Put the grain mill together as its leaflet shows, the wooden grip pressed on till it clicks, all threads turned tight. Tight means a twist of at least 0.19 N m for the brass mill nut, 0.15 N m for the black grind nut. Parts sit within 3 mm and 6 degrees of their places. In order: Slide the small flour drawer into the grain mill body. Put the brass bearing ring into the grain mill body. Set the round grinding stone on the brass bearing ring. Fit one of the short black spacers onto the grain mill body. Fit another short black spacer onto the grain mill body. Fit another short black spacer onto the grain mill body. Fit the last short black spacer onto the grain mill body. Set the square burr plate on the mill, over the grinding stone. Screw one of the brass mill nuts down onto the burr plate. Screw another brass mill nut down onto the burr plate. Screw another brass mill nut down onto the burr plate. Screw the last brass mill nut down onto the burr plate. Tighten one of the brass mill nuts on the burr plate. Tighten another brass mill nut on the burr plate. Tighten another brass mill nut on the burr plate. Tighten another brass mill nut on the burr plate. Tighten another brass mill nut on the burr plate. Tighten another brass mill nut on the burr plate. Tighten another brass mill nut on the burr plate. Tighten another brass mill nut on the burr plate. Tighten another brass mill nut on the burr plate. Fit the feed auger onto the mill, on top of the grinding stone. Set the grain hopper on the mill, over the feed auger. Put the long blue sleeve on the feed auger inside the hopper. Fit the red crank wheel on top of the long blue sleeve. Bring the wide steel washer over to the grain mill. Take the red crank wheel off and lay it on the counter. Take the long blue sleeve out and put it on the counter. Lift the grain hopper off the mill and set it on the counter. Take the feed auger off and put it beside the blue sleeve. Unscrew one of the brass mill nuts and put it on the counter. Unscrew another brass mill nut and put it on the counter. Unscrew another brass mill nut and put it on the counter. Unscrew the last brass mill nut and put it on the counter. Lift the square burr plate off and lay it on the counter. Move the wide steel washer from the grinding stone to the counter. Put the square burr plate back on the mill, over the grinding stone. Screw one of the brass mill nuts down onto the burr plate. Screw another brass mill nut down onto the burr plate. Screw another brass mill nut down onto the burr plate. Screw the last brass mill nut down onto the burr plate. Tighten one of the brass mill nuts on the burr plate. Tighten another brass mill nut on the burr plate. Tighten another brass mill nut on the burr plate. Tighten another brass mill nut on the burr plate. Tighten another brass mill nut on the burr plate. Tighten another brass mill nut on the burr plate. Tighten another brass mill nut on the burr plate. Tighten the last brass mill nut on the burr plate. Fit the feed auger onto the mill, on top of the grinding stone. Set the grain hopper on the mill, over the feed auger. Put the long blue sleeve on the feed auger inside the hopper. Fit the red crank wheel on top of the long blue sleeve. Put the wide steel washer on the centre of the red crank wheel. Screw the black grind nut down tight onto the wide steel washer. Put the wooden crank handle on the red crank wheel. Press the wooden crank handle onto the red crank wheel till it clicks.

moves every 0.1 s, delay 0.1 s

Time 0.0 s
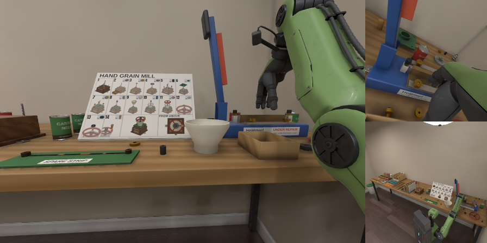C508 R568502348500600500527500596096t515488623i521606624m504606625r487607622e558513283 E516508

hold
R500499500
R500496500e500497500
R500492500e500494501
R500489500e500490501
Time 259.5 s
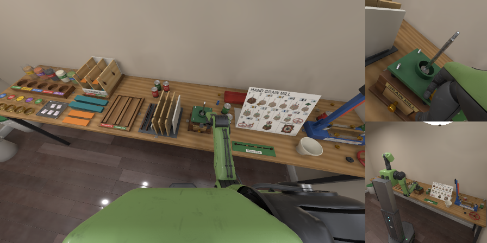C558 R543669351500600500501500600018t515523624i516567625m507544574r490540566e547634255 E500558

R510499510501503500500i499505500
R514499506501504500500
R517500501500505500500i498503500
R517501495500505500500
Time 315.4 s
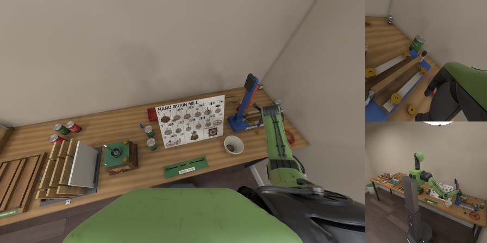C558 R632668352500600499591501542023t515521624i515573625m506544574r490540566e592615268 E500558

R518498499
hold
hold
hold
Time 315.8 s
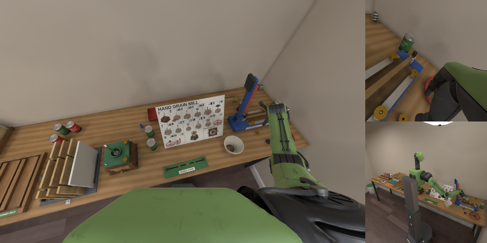C558 R639668352500600500593500536023t515521624i515573625m506544574r490540566e594612272 E500558

hold
hold
R501500500
hold
hold
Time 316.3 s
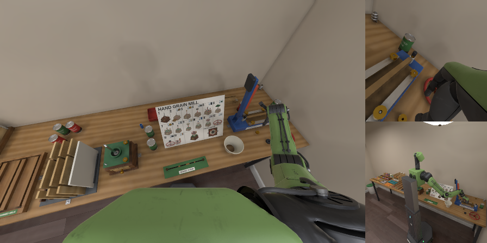C558 R639668352500600500593500536023t515521624i515573625m506544574r490540566e594612272 E500558

R500499500
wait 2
R500502500
R500508500e500508500
R499517500e500517500
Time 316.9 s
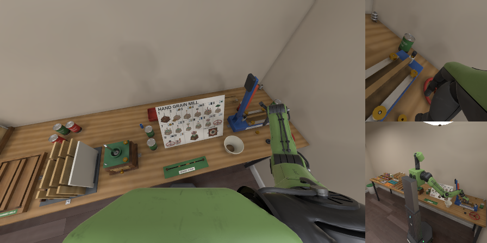C558 R639668352500600500593500536023t515521624i515573625m506544574r490540566e594612272 E500558

R499524500e499523500
R500527501e499523501
R500526501e499523501
R499524500e500523500
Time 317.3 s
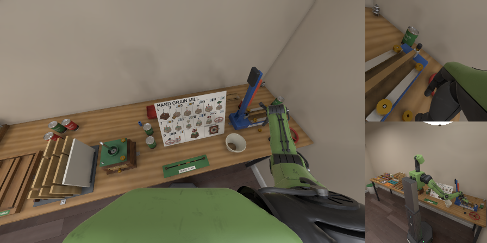C558 R639669352500600500593500536023t515521624i515573625m506544574r490540566e593612272 E500558

R499518500e501522499
R500510500e501516499
R500503500
hold
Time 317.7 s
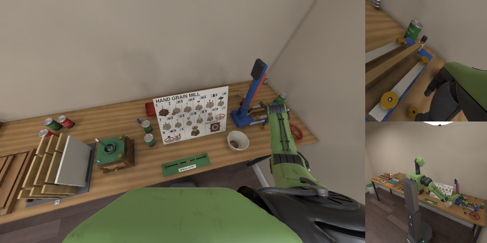C558 R639668352500600500593500536023t515521624i515573625m506544574r490540566e594611272 E500558

hold
hold
R500503499
R500515499500497500500
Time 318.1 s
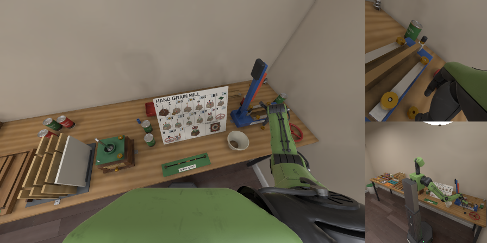C558 R639668352500600500593500536023t515521624i515573625m506544574r490540566e594612272 E500558

R499528499500493500500
R499531498500492500500
R499525499500494500500
R500513499
